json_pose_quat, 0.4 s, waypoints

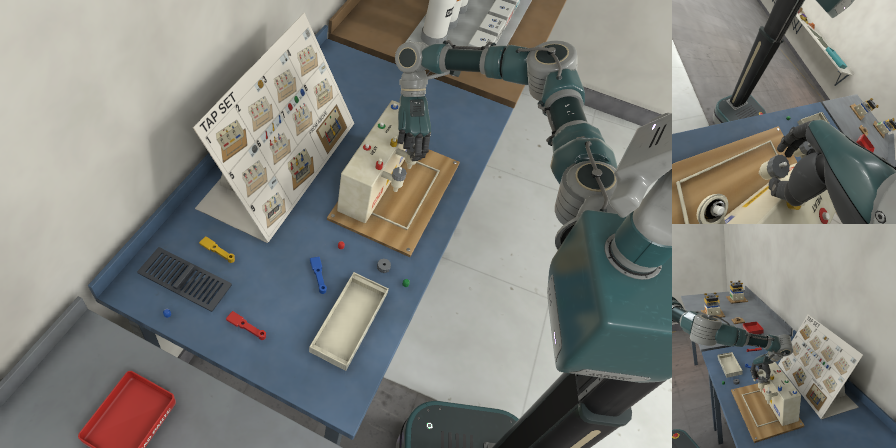R 318 -546 985, 1 0 -100, -24 97 0, 39, tips 15 20 124, 24 74 125, 7 74 125, -10 40 66, -22 39 60. Base. Camera 469 510 2042, 1 -60 -80, -99 -11 7
{"arm": {"position": [0.318, -0.546, 0.985], "rotation": [0.003, -0.122, 0.993, -0.001], "gripper": 0.039, "thumb": [0.015, 0.020, 0.124], "index": [0.024, 0.074, 0.125], "middle": [0.007, 0.074, 0.125], "ring": [-0.010, 0.040, 0.066], "little": [-0.022, 0.039, 0.060]}, "base": [0.000, 0.000, 0.000]}

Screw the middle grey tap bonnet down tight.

{"arm": {"position": [0.318, -0.547, 0.984], "rotation": [-0.004, -0.517, 0.856, -0.003], "gripper": 0.037, "thumb": [0.015, 0.022, 0.124], "index": [0.024, 0.071, 0.125], "middle": [0.007, 0.071, 0.125], "little": [-0.021, 0.039, 0.059]}}
